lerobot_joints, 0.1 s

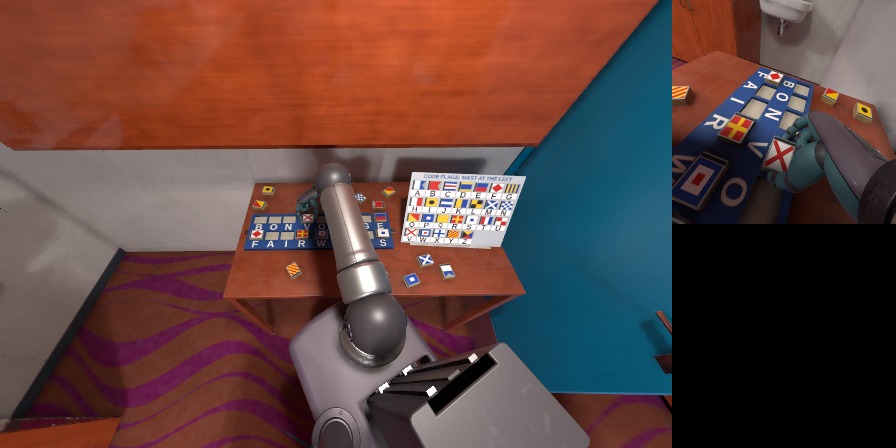R joints 15 82 -14 45 -125 -80 84, 620 -72 31, -35 20 -92, 48 88 0, 35, tips 15 12 124, 15 78 125, 6 45 63, -10 43 56, -22 42 51. Torso joints 695. Base. Camera 8 117 831, 52 -29 -81, -48 -88 0
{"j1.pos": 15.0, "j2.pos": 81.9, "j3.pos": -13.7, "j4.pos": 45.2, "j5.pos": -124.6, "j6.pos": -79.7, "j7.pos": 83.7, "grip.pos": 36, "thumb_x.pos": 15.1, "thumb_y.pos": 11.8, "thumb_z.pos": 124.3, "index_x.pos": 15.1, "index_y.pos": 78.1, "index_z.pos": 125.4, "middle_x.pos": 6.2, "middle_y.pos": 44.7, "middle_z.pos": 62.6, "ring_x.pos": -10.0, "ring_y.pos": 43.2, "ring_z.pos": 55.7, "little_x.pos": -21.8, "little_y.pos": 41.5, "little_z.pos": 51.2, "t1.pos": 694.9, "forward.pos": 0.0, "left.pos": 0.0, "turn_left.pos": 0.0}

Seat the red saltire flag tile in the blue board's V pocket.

{"j1.pos": 15.0, "j2.pos": 81.6, "j3.pos": -13.7, "j4.pos": 45.5, "j5.pos": -124.5, "j6.pos": -79.7, "j7.pos": 83.6, "grip.pos": 39, "thumb_x.pos": 15.1, "thumb_y.pos": 8.7, "thumb_z.pos": 124.3, "index_x.pos": 15.1, "index_y.pos": 81.3, "index_z.pos": 125.5, "middle_x.pos": 6.2, "middle_y.pos": 44.8, "middle_z.pos": 62.6, "ring_x.pos": -9.7, "ring_y.pos": 42.7, "ring_z.pos": 55.9, "little_x.pos": -21.4, "little_y.pos": 41.5, "little_z.pos": 51.2, "t1.pos": 694.8, "forward.pos": 0.0, "left.pos": 0.0, "turn_left.pos": 0.0}
